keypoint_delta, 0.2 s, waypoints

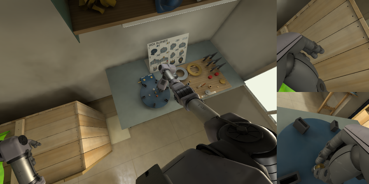R 220 879 363, 0 100 0, -45 0 -90, 6, tips 15 34 125, 21 56 126, 5 55 125, -11 40 63, -27 37 57. L -577 651 -118, 10 81 -57, 56 -52 -65, 96, tips 15 12 123, 26 -105 124, 5 -106 125, -16 -106 122, -40 -102 103. Base. Camera 943, 0 93 36, 100 0 0

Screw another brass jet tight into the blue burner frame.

R499500499498500495503500506t501510497i500494498m500496498r500500497l500500498 L500500500
